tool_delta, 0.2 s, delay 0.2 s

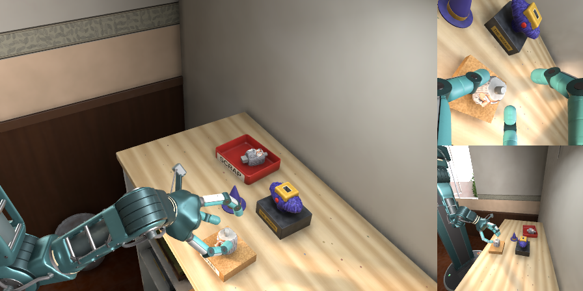R 23 649 561, 77 58 27, 56 -41 -72, 61, tips 0 -39 152, 34 20 152, -34 20 152. Camera 752, 1 62 79, 100 -1 0

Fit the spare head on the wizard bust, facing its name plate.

R481489525499500501500t500500501i500500500m500500500
